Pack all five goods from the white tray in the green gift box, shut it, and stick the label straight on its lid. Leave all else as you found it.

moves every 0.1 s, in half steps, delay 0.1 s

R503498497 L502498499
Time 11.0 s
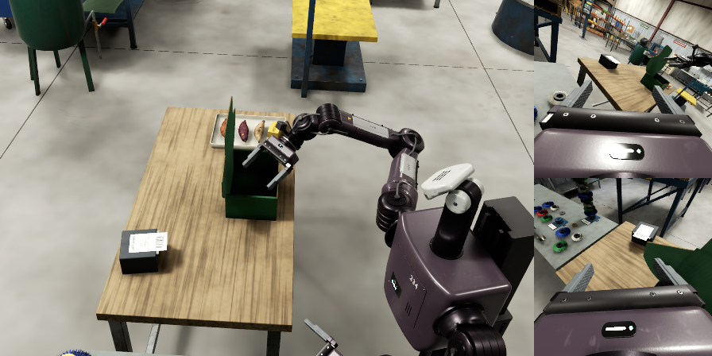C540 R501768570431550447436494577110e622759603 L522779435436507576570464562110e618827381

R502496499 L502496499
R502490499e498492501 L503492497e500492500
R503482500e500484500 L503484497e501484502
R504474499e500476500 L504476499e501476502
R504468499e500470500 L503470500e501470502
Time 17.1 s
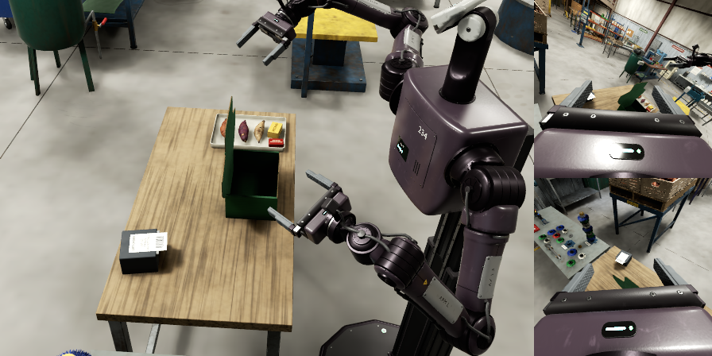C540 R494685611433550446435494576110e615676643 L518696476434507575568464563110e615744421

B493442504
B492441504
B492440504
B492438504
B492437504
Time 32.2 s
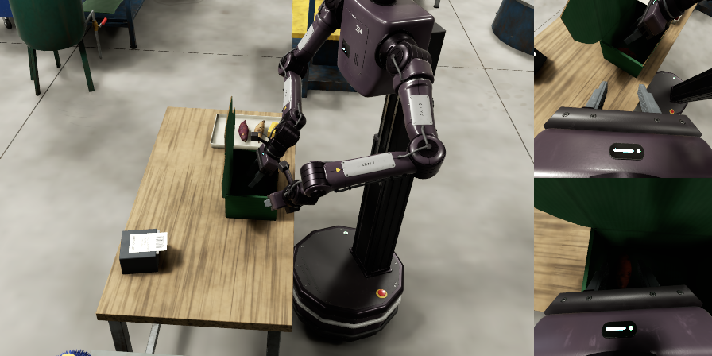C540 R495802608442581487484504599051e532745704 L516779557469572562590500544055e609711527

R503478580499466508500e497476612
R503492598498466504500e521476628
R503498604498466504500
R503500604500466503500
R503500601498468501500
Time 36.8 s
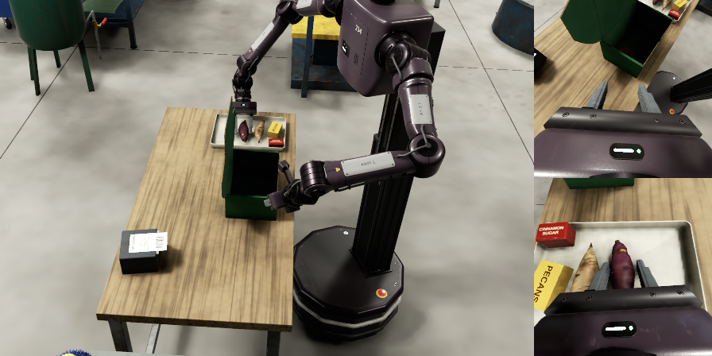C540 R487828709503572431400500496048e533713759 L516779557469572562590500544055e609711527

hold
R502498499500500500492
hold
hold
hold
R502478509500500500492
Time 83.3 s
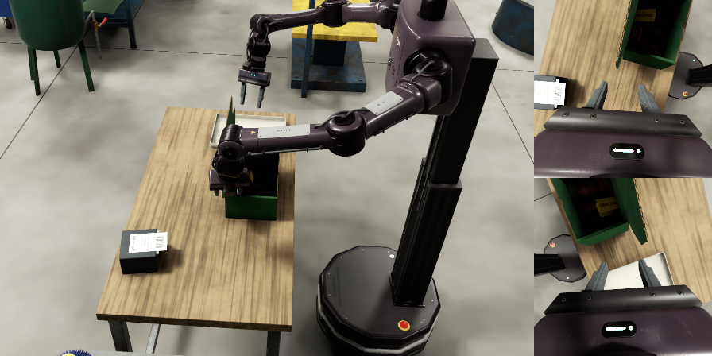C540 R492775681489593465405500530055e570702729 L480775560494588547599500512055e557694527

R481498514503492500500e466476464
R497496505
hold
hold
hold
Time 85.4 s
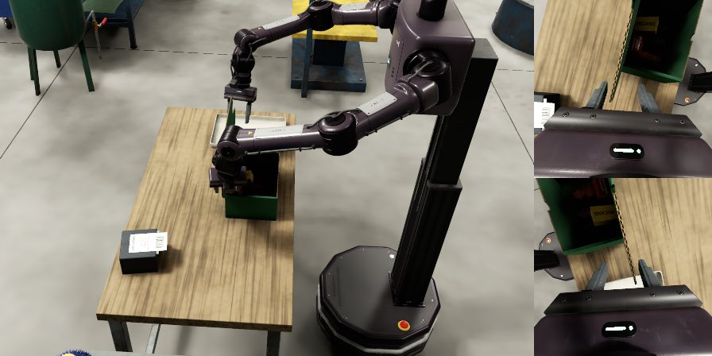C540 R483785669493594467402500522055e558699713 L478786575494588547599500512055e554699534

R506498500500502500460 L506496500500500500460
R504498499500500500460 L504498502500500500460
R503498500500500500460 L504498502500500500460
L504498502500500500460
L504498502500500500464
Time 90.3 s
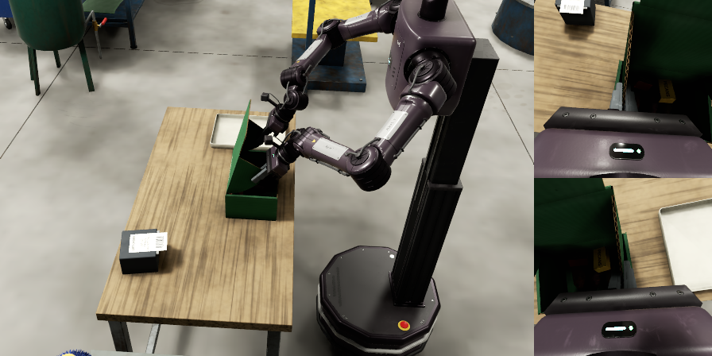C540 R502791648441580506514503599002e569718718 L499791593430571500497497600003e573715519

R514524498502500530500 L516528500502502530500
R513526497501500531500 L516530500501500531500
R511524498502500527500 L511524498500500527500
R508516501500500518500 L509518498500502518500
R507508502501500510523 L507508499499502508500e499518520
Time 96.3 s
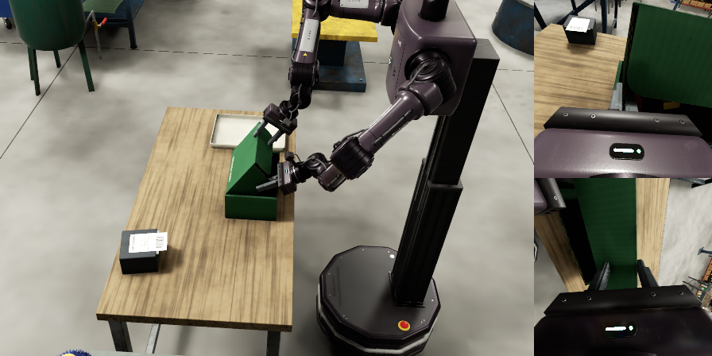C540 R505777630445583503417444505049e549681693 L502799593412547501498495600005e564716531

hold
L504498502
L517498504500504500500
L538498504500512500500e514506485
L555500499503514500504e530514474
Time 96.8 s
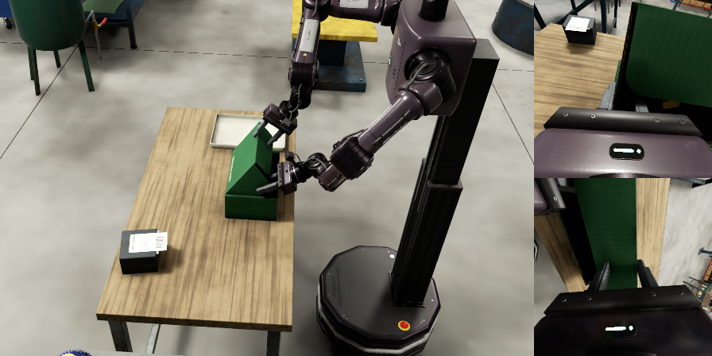C540 R505777630445583503417445505049e549681693 L503799593412547502499495600026e564716530

L563502490507510499500e544518465
L550504478516500497500e550518459
L527506464524486497500e542512466
R504508505500500503500 L510506457527478498500
R514522504501500507500 L506506455527476495500
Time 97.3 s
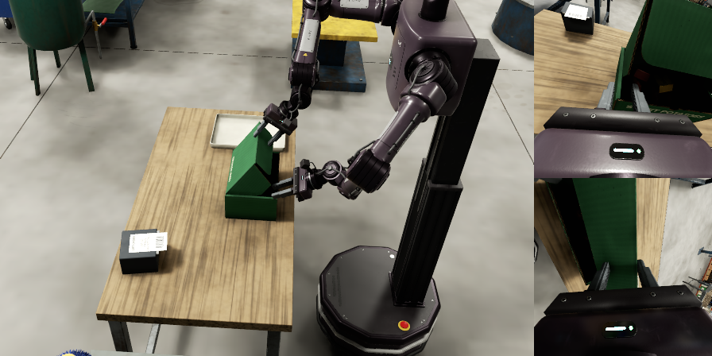C540 R505777630445583503417444505049e549681693 L515800588413548510502483599030e574720521

R521532503501500510500 L506508455527476495500
R521534503501500510500 L506504455527476495500
R521536503501500510500 L506502455527476495500
R520538504501500510500 L500498457527476495500
R517542504501500510500 L497498457527476495500
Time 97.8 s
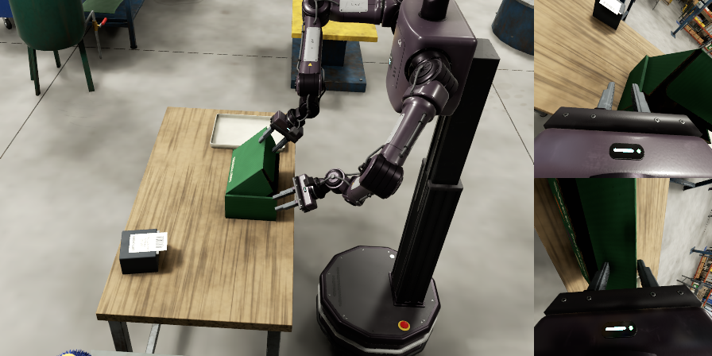C540 R510784630438579503421438504050e549686690 L517801575413550503479459588030e581718515

R514542504501502510500 L494494460527476495500
R511542504499502511500 L491490463527476495500
R508542503501500510500 L490486464527476495500
R508536503500500500500 L485482465527476495500
R508522503498500486500 L483480465527476495500
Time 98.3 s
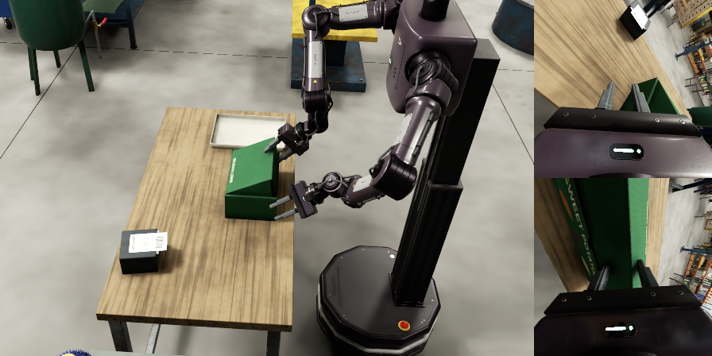C540 R514795630431573504427431504050e549694686 L515800564416554497458439567030e587713508

R508514503497500476500 L481478466527476495500
R508510503498500470500 L482476468527476495500
R508508503498502467500 L482476468527476495500
R510508502497500466500 L484478466527476495500
R510508502497500466500 L483478465527476495500
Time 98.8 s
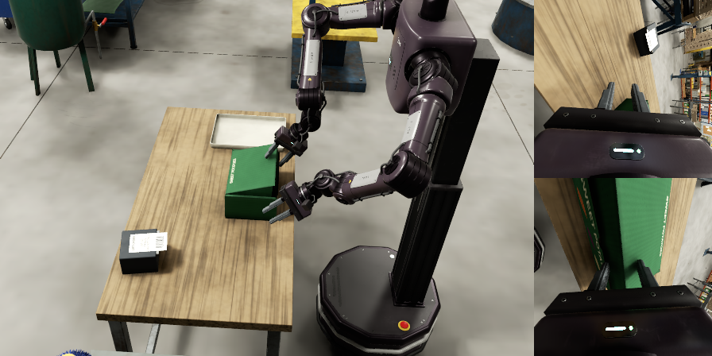C540 R516799630449586503414448505050e549693688 L509794554420559493443427538030e593705502

R510508502496500469500 L482478468527476495500
R508514501499500474500 L484478469527476495500
R508528501500500482500 L484478469527476495500
R507532502499500490500 L486480472523480496500
R504528502 L490484479517484498500
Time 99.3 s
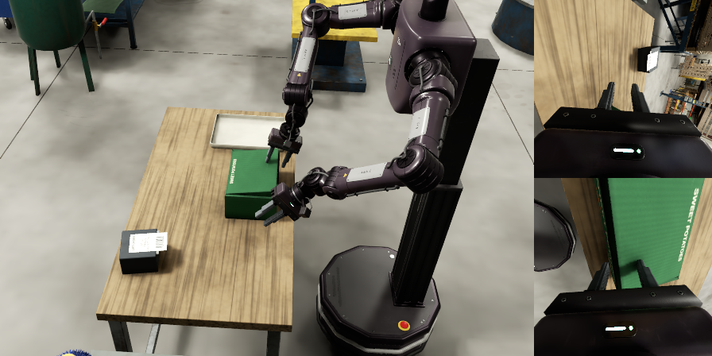C540 R518803630473596502404473505050e550694689 L504789545425565491434425504030e597698499

R504518502 L494490490511490498500
hold
R503488503
R503466503
R495446507494500500460 L504498502
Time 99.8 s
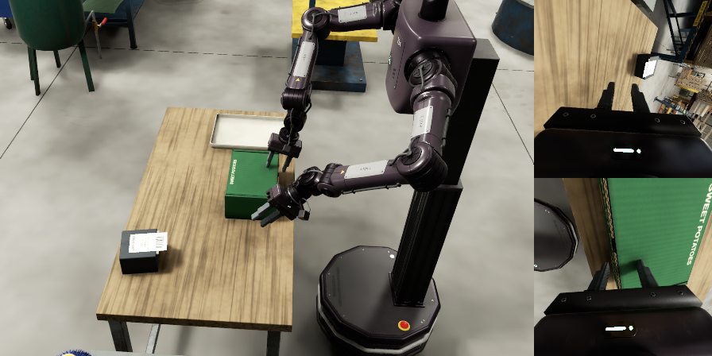C540 R518807630474597501404474505049e550696689 L502787541426567492433426492030e598696498

R489436518486500496460
R478446533476500494460
R472468541469500495500
R469484546465498493500
R466488546465498493460
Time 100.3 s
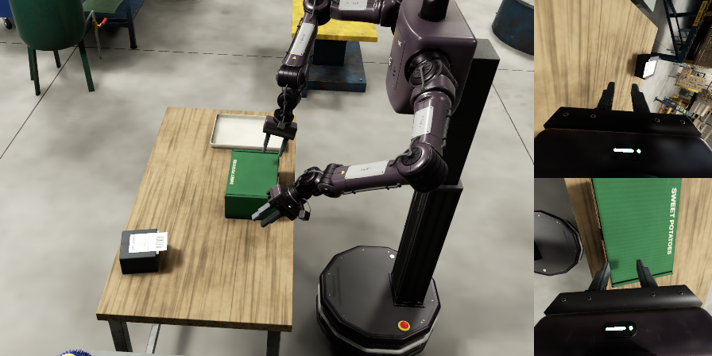C540 R514794635477596486403478509040e552688705 L502787541426567492433426492030e598696498

R467488545465500493500
R469486543464500492500
R469484543462498493500
R469486546464498495500
R469486546465500493500
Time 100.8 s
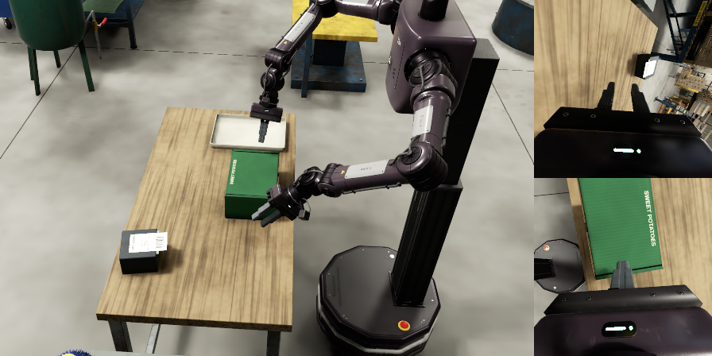C540 R504790647485588454401490513000e562690724 L502787541426567492433426492030e599696498

R470484545467500492500
R475486538472500495500
R481490527479500497500
R489492515487500498500
R500496506494500500500
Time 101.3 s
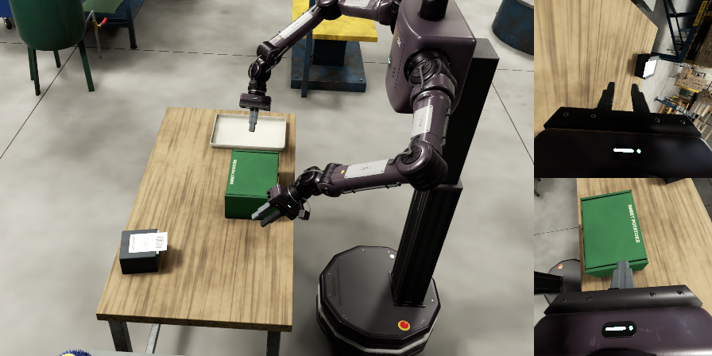C540 R496787658489572432401499514000e566695728 L502787542426567491433426492030e598696498

hold
hold
hold
hold
R501500502
R498500501
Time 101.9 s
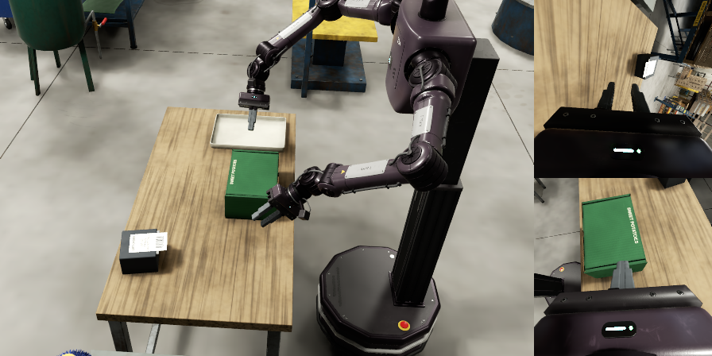C540 R495787658490571430401500514000e566695728 L502787541426567491433426492030e599696498

hold
hold
hold
R520498517 L487506519
R539498532 L468516539e453528522
R556500552499498498500 L451524559
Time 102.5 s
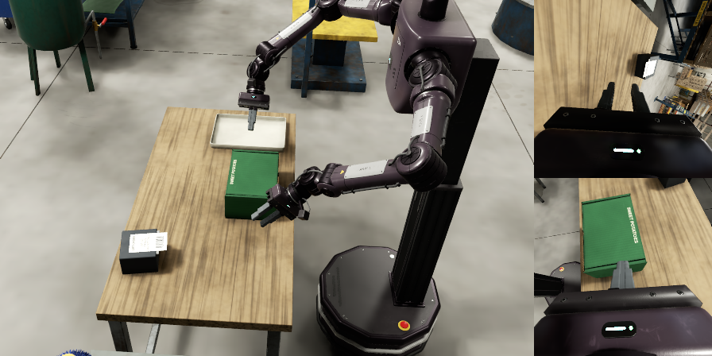C540 R496787659490571430401500514000e567695729 L501787543426567492433426492030e597697499

R568500563 L438530572
R576498569 L435534578
R580498568 L435534578
R578498565 L437534574
R573498559 L439532570
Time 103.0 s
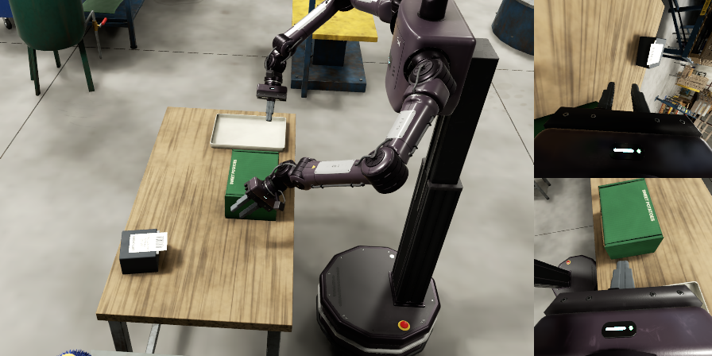C540 R514787676490571430401500514000e582691744 L484796561426567491433426492030e579711512

R556500546500498500500 L452524555
R539500532 L468516539
R520498514 L483508517
R508498501
hold
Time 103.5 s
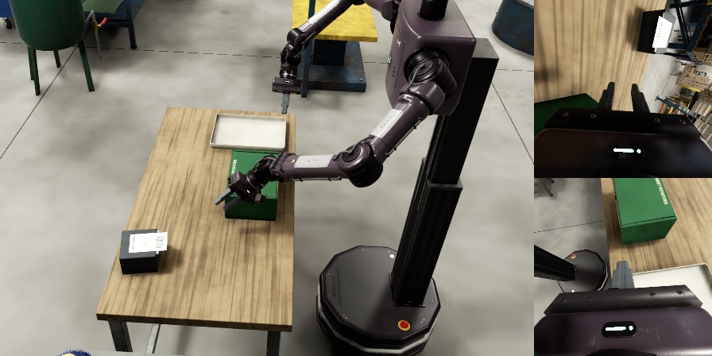C540 R526787688491570430401500513000e594689750 L472803575426567491433426492030e569719526

hold
R502498499
hold
hold
L503500497
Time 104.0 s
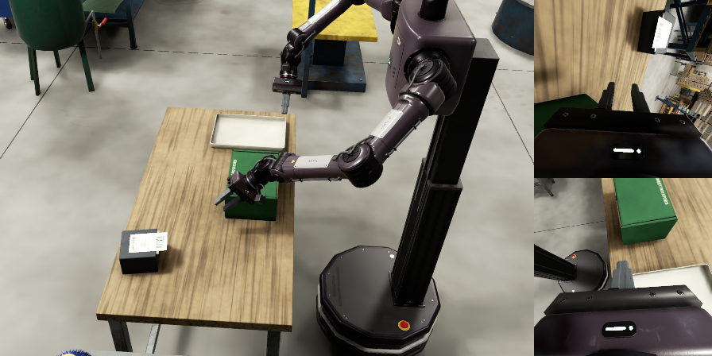C540 R527787687491570430401500513000e594689750 L472803574426567491433426492030e569718526

hold
hold
hold
hold
B506506500
B516516500
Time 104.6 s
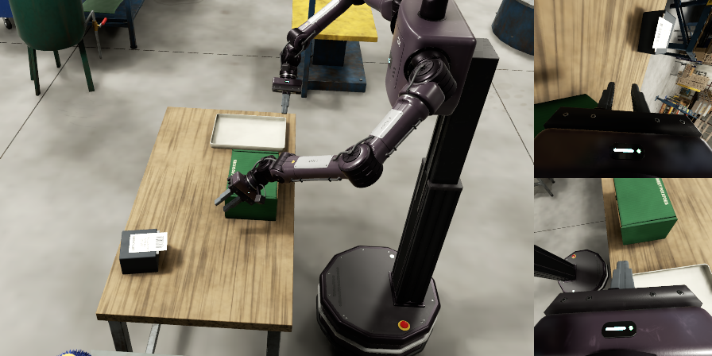C540 R526787687491570430401500513000e594689750 L472803574426567491433426492030e569719526

B526526499
B534534499
B539539499
B541541499
B539538499
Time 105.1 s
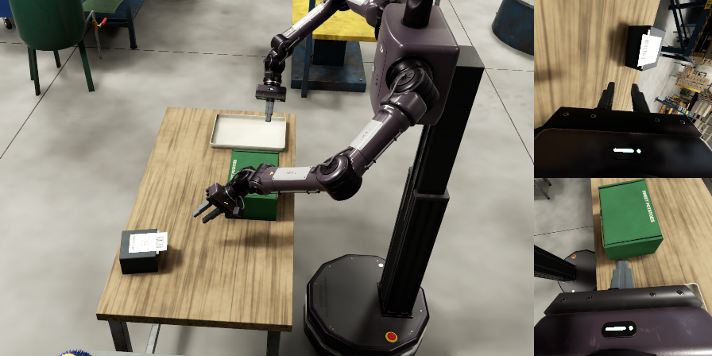C540 R508787671491571430401500513000e578689736 L453803558427567492433426492030e554719512

B534533499
B525525499
B515515500
L507494505498498501500
hold
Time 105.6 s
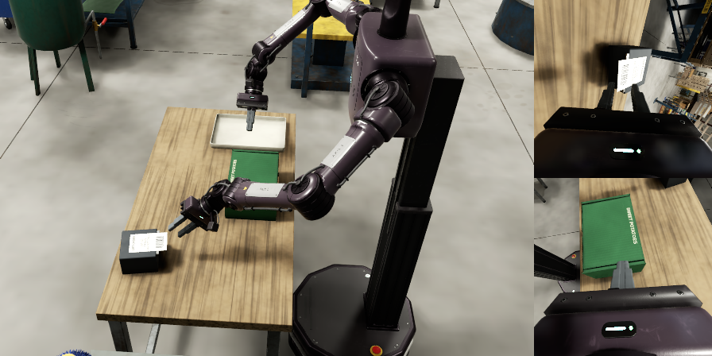C540 R494787658491571430401500513000e562688721 L438803545427567492433426492030e537718496

hold
hold
L496502495
hold
hold
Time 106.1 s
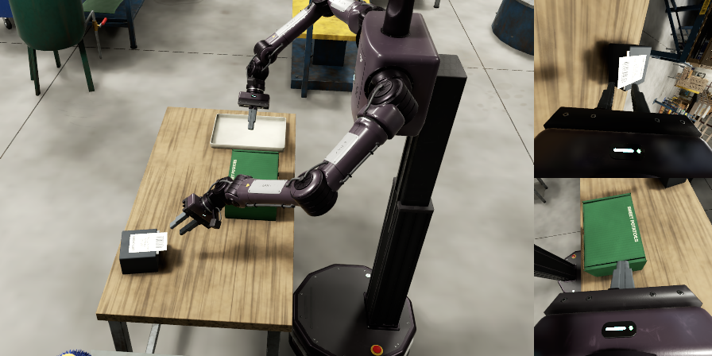C540 R495787659491570430401500514000e562689721 L440803546426567491433426492030e537719497

hold
hold
hold
L492514497500500500503
L482530495
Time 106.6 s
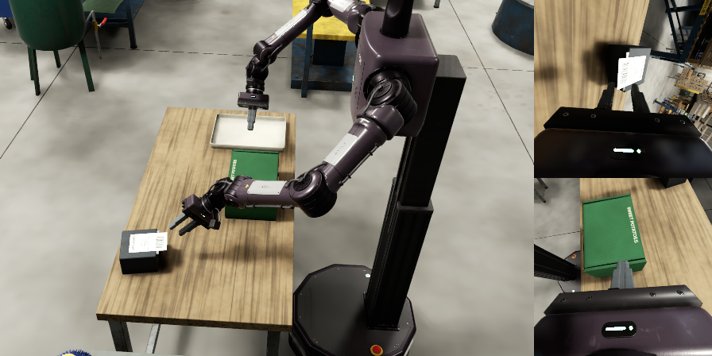C540 R495787659490570430401500513000e562689721 L439803546426567491434426492030e537719497

L481536493
L481532493
L479524494
L475514495
L475504495
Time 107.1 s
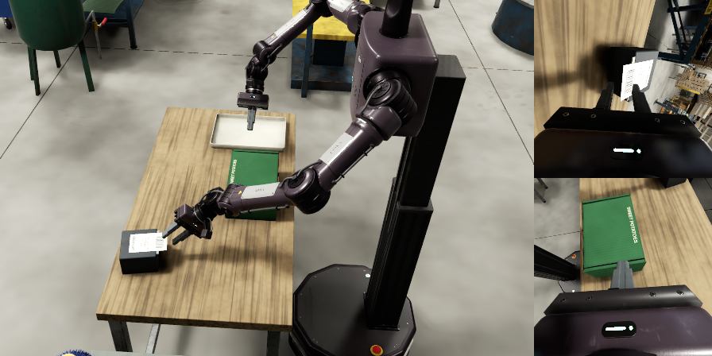C540 R494787659491570430401500513000e562689721 L433812544426567491433426492033e534722504

L479496497
L485486498
L492478497
L496482495
hold
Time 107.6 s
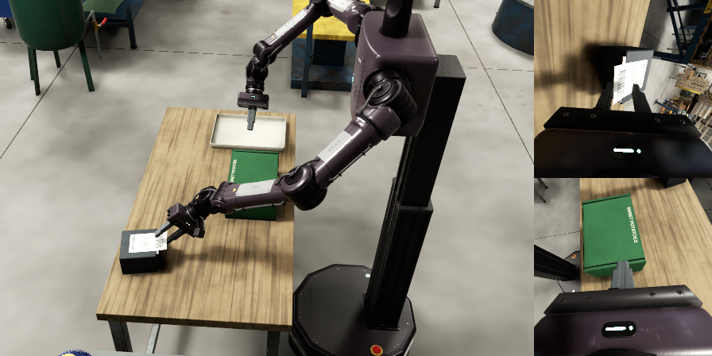C540 R495787659491570430401500513000e562689721 L428809544427567491433426492033e532722507

hold
L497498497501500502467
hold
hold
hold
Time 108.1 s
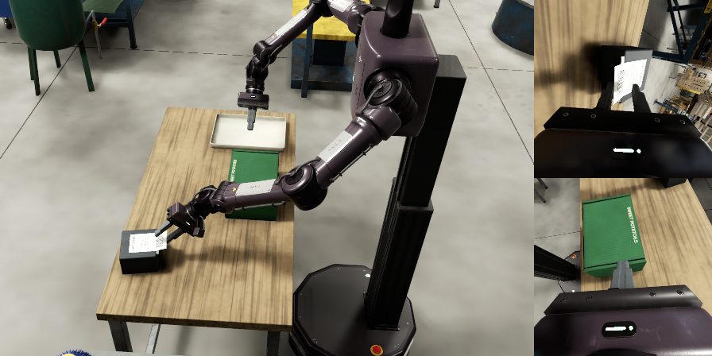C540 R495787659491570430401500513000e562689721 L429809544427568491433426492025e532722507

hold
hold
hold
hold
L497480497
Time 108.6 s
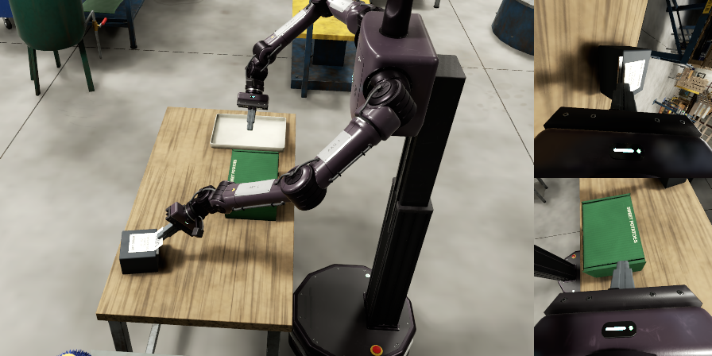C540 R494787659491570430401500513000e562689721 L427809544426567491434426492000e532722507

L489458496
L480440496
L485440495
L487424498e491470484
L496414501e494466478
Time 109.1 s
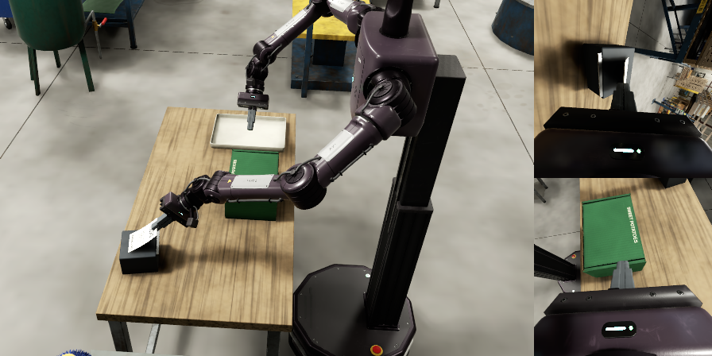C540 R494787659491570430401500513000e562689721 L424797543426567491433426492000e531718504

L523422523
L552444545500502500500
L571468563500504500500
L579488572500506500500
L581498575
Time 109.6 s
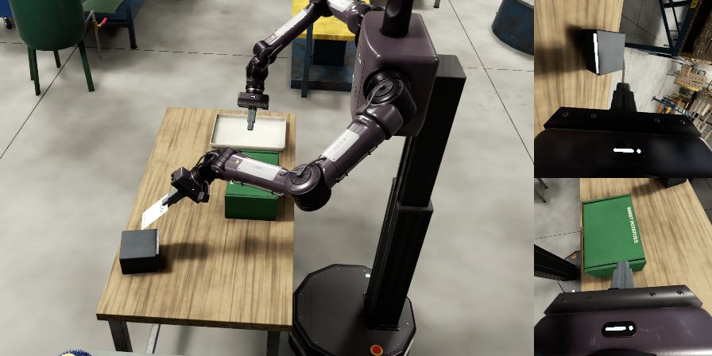C540 R495787659491570430401500513000e562689721 L434781554426567493433426493000e533713497

L581500575500504500500
L583498576500506500500
L583500574500506500500e493514519
L583498574500504500500e488514526
L581498575500504500500e491520532
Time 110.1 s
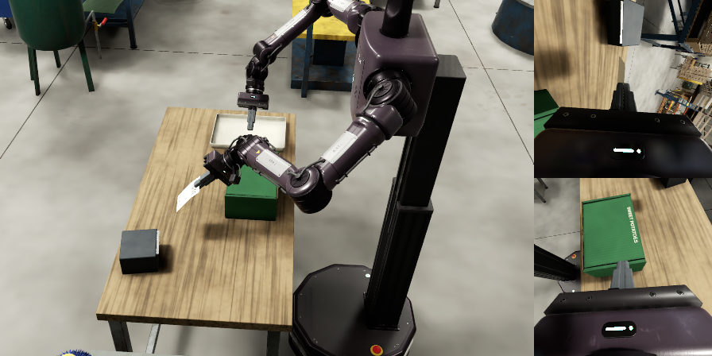C540 R495787659491570430401500513000e562689721 L456781575426567496433426497000e534717499

L581498575500506500500
L583498574500506500500
L583498574500504500500
L583500574500504500500
L580498573500506500500
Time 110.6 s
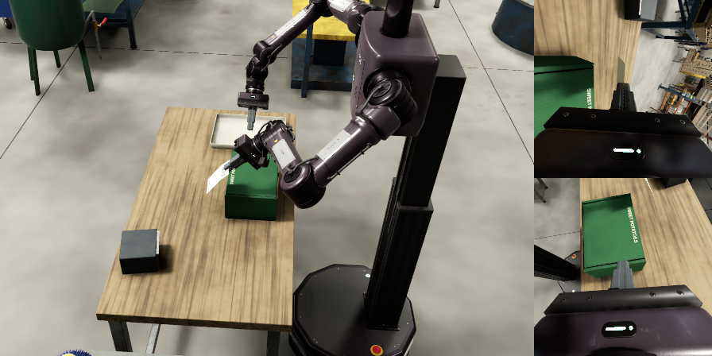C540 R495787659491570430401500513000e562689721 L478781597426567500433426500000e531722509

L580498573500506500500
L580498571500504500500
L576498566500504500500
L560498554500504500500
L543498537
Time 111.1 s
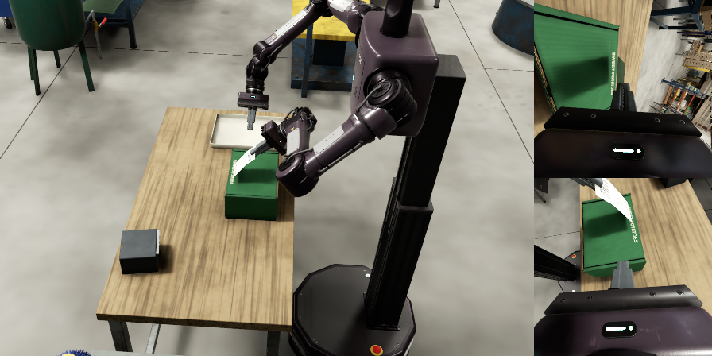C540 R495787659491570430401500513000e562689721 L499780617426567503433426503000e529728525

L523498517
hold
hold
hold
hold
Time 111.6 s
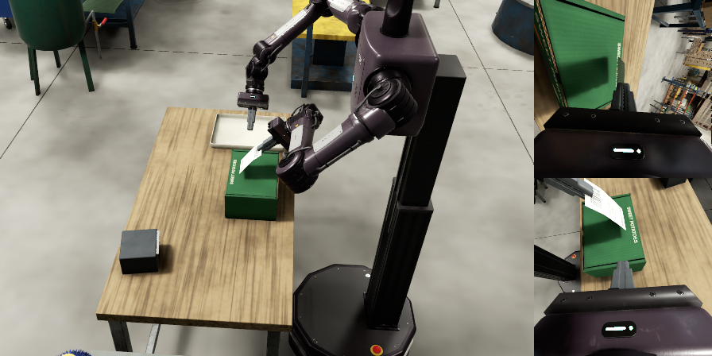C540 R494787659491570430401500513000e562689721 L503780621426567503433426503000e529730531

hold
L502500496
hold
hold
hold
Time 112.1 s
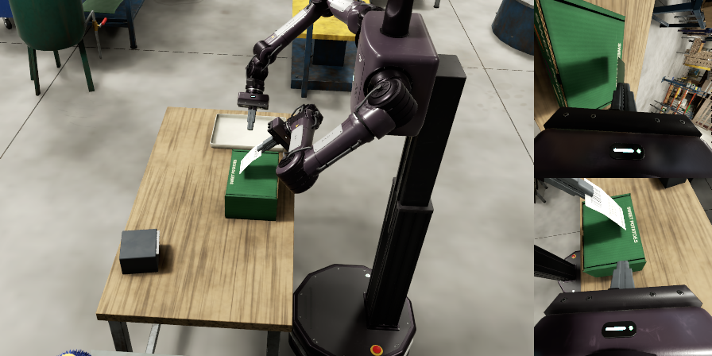C540 R495787659491570430401500513000e562689721 L503780620426567503433426503000e529730531

L503516497
R500498494 L506532498
R500504476 L516538497
R499508453 L527536498
R496514429 L533538495
R495518412 L532538494
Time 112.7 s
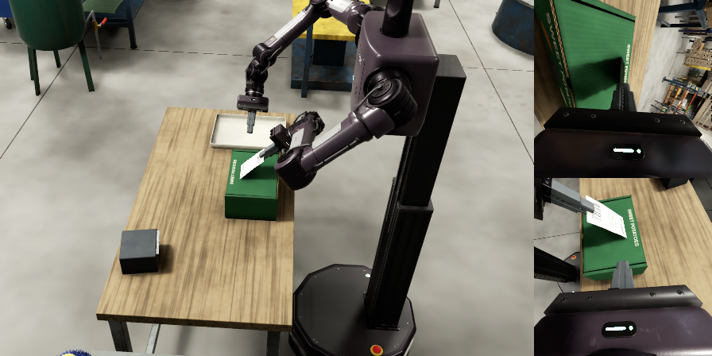C540 R494788654491570430401500513000e560690720 L506788620426567503433426504000e528729533

R494522405 L526538496
R495526403 L521540497
R496530408 L516536497
R496534416501502502500 L511528498
R497528436 L506514498
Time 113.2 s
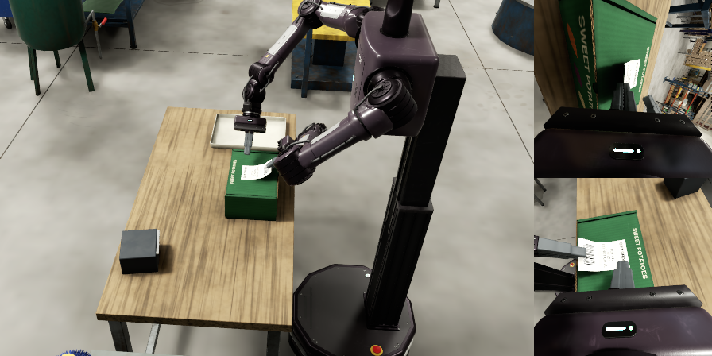C540 R492795629491570430401500513000e549697712 L512799620426567503433426503000e528729538

R499518453
R500508476
R502502493
hold
hold
